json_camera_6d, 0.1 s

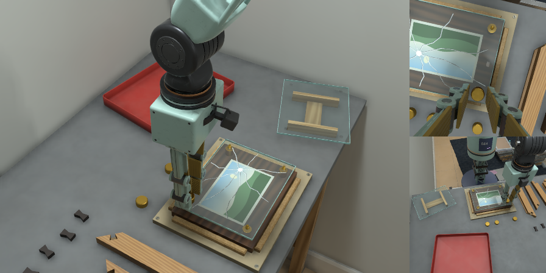R -32 106 964, -2 74 67, -42 61 -68, 34. Camera 808, 2 -74 -68
{"arm": {"position": [-0.032, 0.106, 0.964], "rotation": [0.908, 0.295, -0.298, -0.419, 0.606, -0.676], "gripper": 0.034}}

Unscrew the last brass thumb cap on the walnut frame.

{"arm": {"position": [-0.032, 0.106, 0.964], "rotation": [0.703, 0.489, -0.516, -0.711, 0.463, -0.529], "gripper": 0.034}}
